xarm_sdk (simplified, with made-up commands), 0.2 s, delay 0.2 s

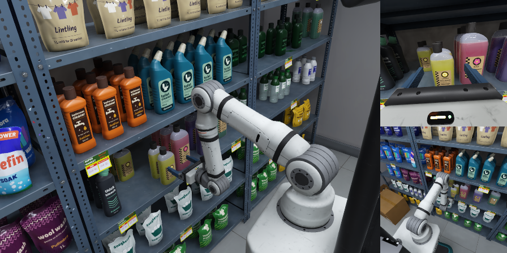R 622 -87 139, 99 -14 -1, -14 -99 0, 103. Base. Camera -80 721 921, 54 -69 -49, -81 -58 -6
arm.set_servo_cartesian([621.7, -86.9, 139.1, -166.5, -89.7, -21.8])
arm.set_gripper_position(796)
base.move(0.0, 0.0, 0.0)

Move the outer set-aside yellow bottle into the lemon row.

arm.set_servo_cartesian([621.6, -84.1, 122.2, -169.3, -89.6, -19.0])
base.move(0.1, 0.0, 0.0)
